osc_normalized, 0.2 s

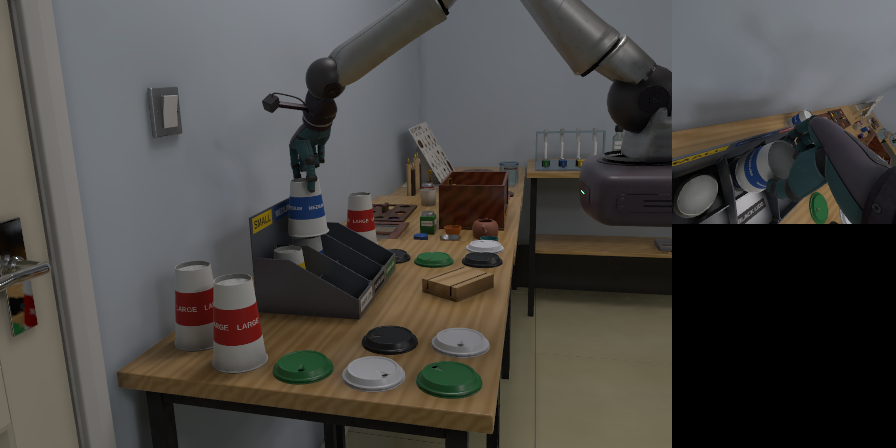R 689 7 229, 0 0 -100, 65 -76 0, 38, tips 15 10 124, 15 82 126, 6 43 72, -10 41 64, -22 39 58. Base. Camera 229 1168 427, 31 -92 -22, -95 -31 -5

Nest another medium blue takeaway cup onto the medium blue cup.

[0.005, -0.003, -0.028, 0.000, 0.000, -0.007, 0.25, 0.000, 0.000, 0.000, 0.000, 0.000, 0.000, 0.000, 0.000, 0.000, 0.000, 0.000, 0.000, 0.000, 0.000, 0.000, 0.000, 0.000, 0.000]
